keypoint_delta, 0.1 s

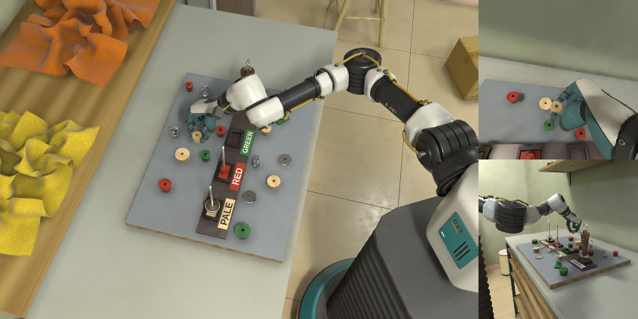R -112 1032 696, -21 93 -31, -83 -1 55, 7, tips 15 32 124, 16 65 125, 6 43 65, -10 41 58, -22 41 52. Base. Camera 1162, 0 86 52, 100 0 0

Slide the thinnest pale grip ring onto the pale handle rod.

R505472452506499502516500490t501507498i501493498m500500499r500500499l500500499 B500500500
